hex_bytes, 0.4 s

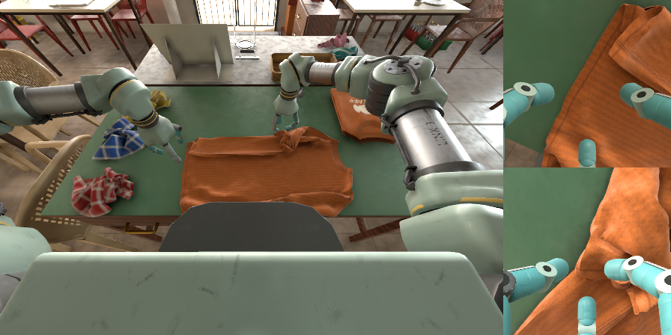R 128 519 529, 0 100 1, 21 1 -98, 38, tips 0 -28 146, 23 13 145, -23 13 145. L -271 458 353, 0 99 11, 42 -10 90, 68, tips 0 42 147, 36 -21 147, -37 -21 147. Base. Head 0 58. Camera 1388, 0 85 53, 100 0 0

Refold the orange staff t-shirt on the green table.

7F380991F7E07FB77AB2C80077382F8AD86784A74585F84A80080080080080080083C800800800800800800800800800800800800800800
